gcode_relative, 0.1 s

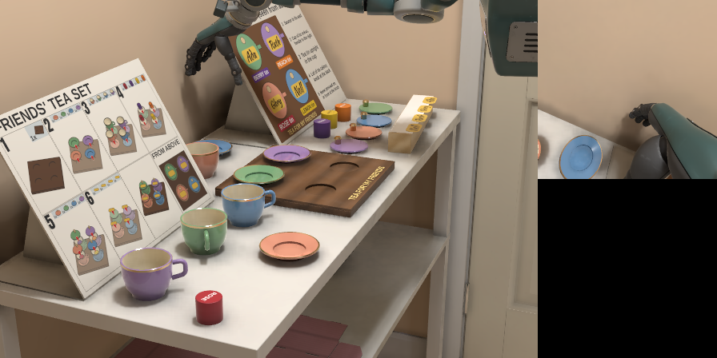R 623 -509 950, 2 -2 -100, 91 -42 3, 96, tips 15 -17 121, 21 110 121, 4 111 123, -13 112 119, -27 106 101. Base. Camera 207 1291 1433, 15 -92 -36, -99 -16 -2

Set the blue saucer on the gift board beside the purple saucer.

G91 G1 X0.2 Y-0.4 Z-3.8
M100 (little) -0.1 2.5 -1.7
